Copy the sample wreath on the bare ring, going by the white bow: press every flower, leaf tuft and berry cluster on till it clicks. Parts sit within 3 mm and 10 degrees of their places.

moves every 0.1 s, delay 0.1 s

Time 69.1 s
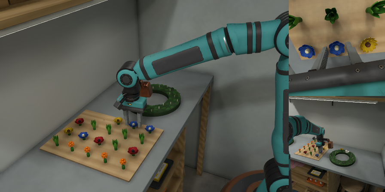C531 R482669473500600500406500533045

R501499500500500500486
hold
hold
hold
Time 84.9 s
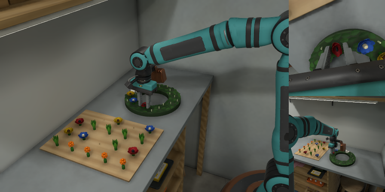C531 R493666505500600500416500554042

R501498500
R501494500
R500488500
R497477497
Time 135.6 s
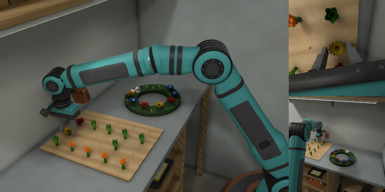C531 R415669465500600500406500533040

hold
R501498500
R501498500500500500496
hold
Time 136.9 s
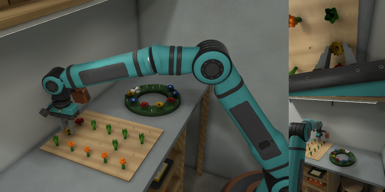C531 R415668465500600500406500533031

R503467501
R509457506500501500500
R517452513
R531457525500502500500
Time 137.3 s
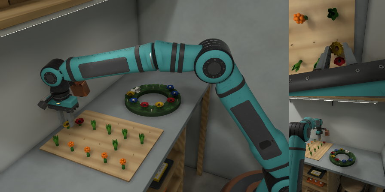C531 R416659466500600500406500533031

R543467535500503500500
R552479543500504500500
R557489547500504500500
R559494548500504500500
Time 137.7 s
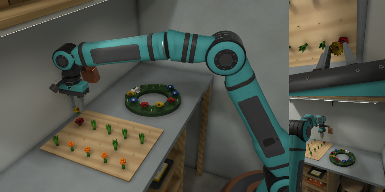C531 R430649479500600500407500537031

R560497548500504500500
R560498548500504500500
R559498548
R559498549500503500500
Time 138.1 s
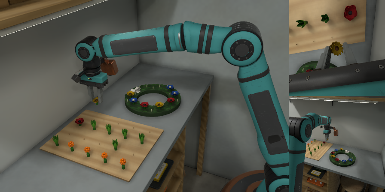C531 R445648492500600500408500540031

R560498549501504500500
R560499549501504499500
R560498548501504499500
R559499548500504499500
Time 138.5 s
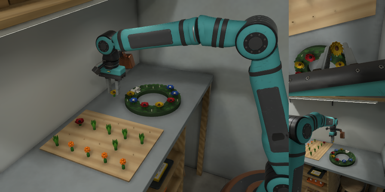C531 R464648510500600500410500544031

R559499548500504500500
R559499549500504500500
R560499548
R560500548501503500500
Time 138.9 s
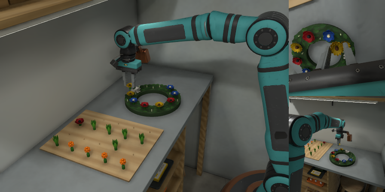C531 R481649526500600499412500548031

R559501548501504500500
R559504548501504500500
R558508548500504499500
R555513545500504499500
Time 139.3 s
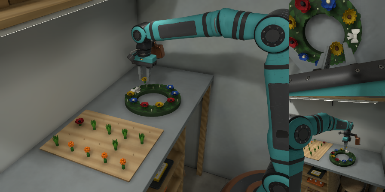C531 R498650542499600499414500551031

R550516540
R540516532501503499500
R529513523
R518508514
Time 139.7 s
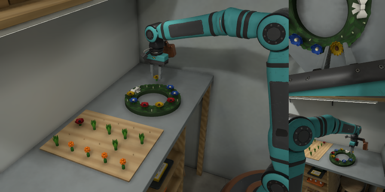C531 R510654553500600499416500554031

hold
hold
hold
hold
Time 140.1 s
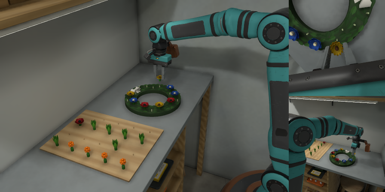C531 R513656556500600500416500554031

hold
hold
R500499498
hold
R500499498
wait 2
R500504499
R499510499
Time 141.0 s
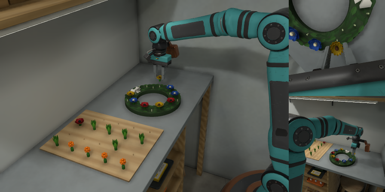C531 R513656556500600500416500554031

R499517499
R500522499
R501524499
R501524499500500501490
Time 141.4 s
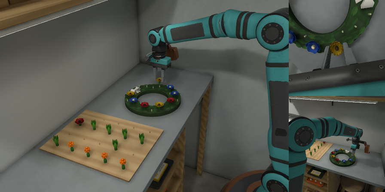C531 R512662555500600500416500554031

R500520500500500501490
R500518499500500500490
R500516499500500500490
R500511499500500500490
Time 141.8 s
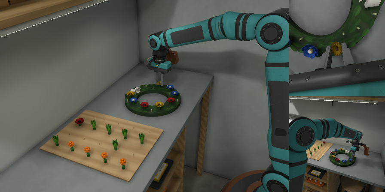C531 R512666556499600500416499554024

R501507499500500500490
R501503499499500499490
R501502499499500499491
R501502499500500499491
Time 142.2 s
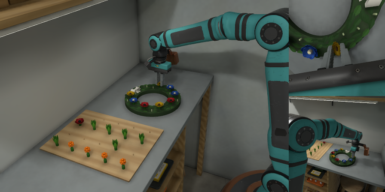C531 R512666556499600500416499554017

R501502499500500500491
hold
hold
hold
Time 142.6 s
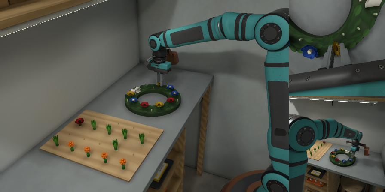C531 R512666556500600500416500554016

R501499499
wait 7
R501499499500500500527
hold
hold
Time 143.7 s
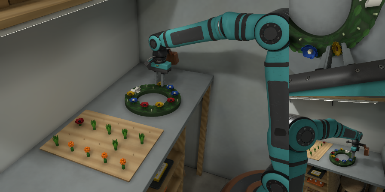C531 R512666556499600499416500554043

R500498499
R500497499
R500491499
R498483498
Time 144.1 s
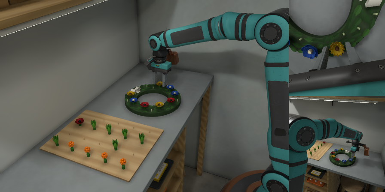C531 R512665556500600499416500554043

R492470493
R482462486500499500500
R467464474500498500500
R453473464500497500500
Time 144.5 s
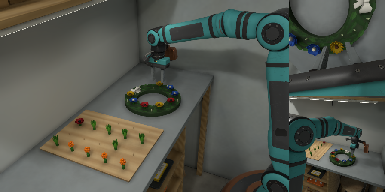C531 R509657553499600500416500554043

R443484456500496500500
R439492453500495500503
R437496451500495500500
R436498451500495500500
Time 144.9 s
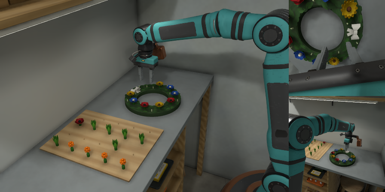C531 R493652540500600500413500550046

R436499451500495500500
R436499451500495501500
R437499451499496501500
R437499451499496501500
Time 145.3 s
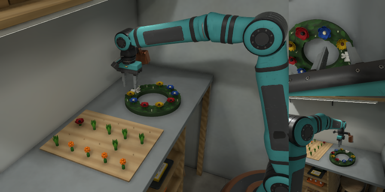C531 R474652524500600501411500546046

R437499451499496501500
R436499451500495501500
R436500452500495501500
R436501452500495500500
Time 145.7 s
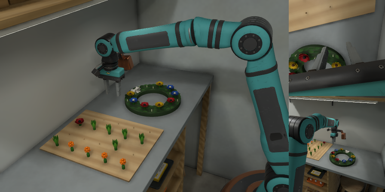C531 R453652506500600501409500541046

R437504452499495500500
R438507452499496500500
R441512455499496501500
R447515459499496501500
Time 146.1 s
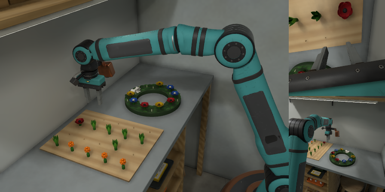C531 R435654491501600500407500536046

R458514467
R470511476
R483506486500499501500
hold
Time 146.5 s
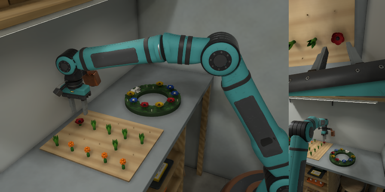C531 R424658482500600500406500534046

hold
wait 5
R502498501
hold
hold
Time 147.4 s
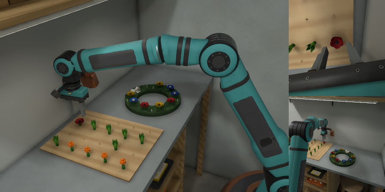C531 R423659481500600500406500534046

hold
R501500501
R501505501
R502512501
R502520500
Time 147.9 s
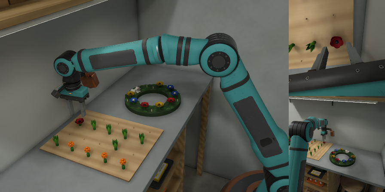C531 R423659481500600500406500534046

R502525500
R502523500
R501517500
R501509500
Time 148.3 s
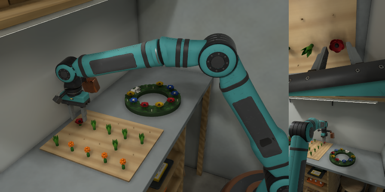C531 R423666481500600500406500534046

hold
hold
R501499500500500500486
hold
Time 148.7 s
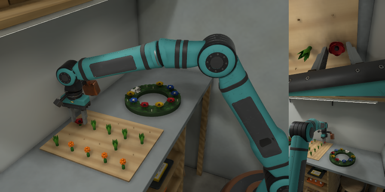C531 R423669481500600500406500534045

hold
hold
R502498500500500500496
hold
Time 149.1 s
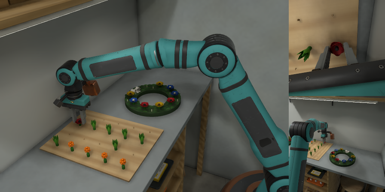C531 R423669481500600500406500534033

hold
hold
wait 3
R501493500
R501486500
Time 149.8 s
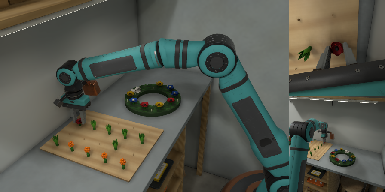C531 R423669481500600500406500534031

R501475500
R503464501
R510455508500501500500
R520451518500502500500
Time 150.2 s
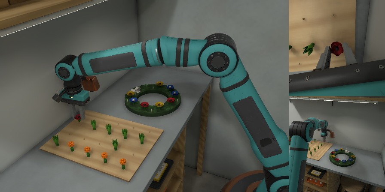C531 R424660482500600500406500534031

R534458531500504500500
R546468541500504500500
R554481548500505500500
R558490552500505500500
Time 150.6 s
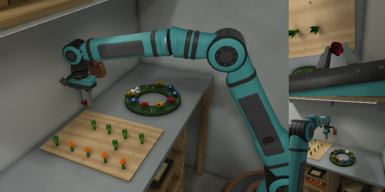C531 R433650491500600500407500537031

R559495553500505500500
R559497554500505500500
R559498554500505500500
R560498554500505500500
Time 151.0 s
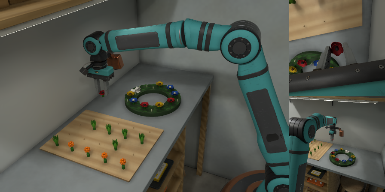C531 R449648508500600499409500542031

R560499554501505500500
R560499554501504500500
R560500554501504499500
R559501554501505499500
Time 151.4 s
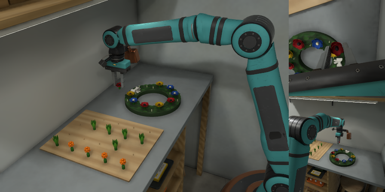C531 R468648528499600500412500547031

R559504554500505499500
R558507553500505500500
R556512550500505500500
R552517546501504500500
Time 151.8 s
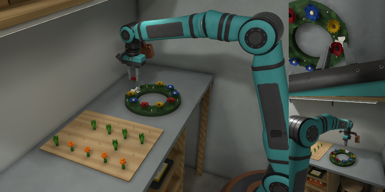C531 R483650543499600499414500551031

R541517537501503499500
R530514527501502499500
R518508515
hold
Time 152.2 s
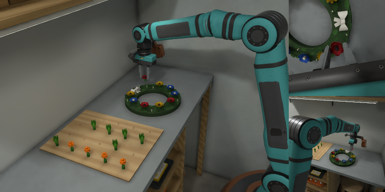C531 R495655555500600499416500554031

R504501502
hold
hold
hold
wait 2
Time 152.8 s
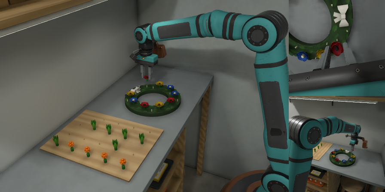C531 R496656557500600500416500554031

hold
R500499498
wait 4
R500504500
R500510500
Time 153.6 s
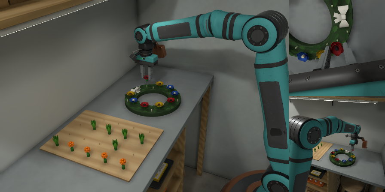C531 R496656556500600500416500554031

R500517500
R500522500
R500523499
R500523499500501500490
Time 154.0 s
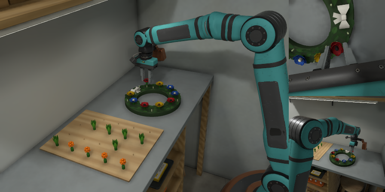C531 R496661557500600500416500554031

R501520499500501500490
R501517499500500500490
R501515499500500500490
R500510499500500500490
